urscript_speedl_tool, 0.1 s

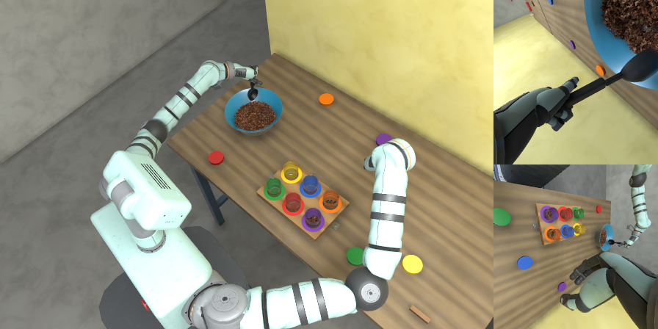R 248 964 578, 60 77 24, -74 41 52, 26, tips 13 20 104, 17 59 105, 4 59 105. L -109 1086 1140, 43 37 82, -88 -4 48, 0, tips 55 -81 66, 19 -34 51, 4 -36 46. Base. Camera 1292, -11 83 54, 99 13 0

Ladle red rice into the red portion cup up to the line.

speedl(in_tool([0.002, -0.001, -0.004, 0.00, 0.00, 0.00]), a=5) # right
rq_move(173) # right
set_thumb([0.000, 0.000, 0.000]) # right
set_index([0.000, 0.000, 0.000]) # right
set_middle([0.000, 0.000, 0.000]) # right
speedl(in_tool([0.121, -0.044, 0.036, 0.00, 0.00, 0.00]), a=5) # left
rq_move(255) # left
set_thumb([0.000, 0.000, 0.000]) # left
set_index([0.000, 0.000, 0.000]) # left
set_middle([0.000, 0.000, 0.000]) # left
set_base([0.000, 0.000, 0.00])
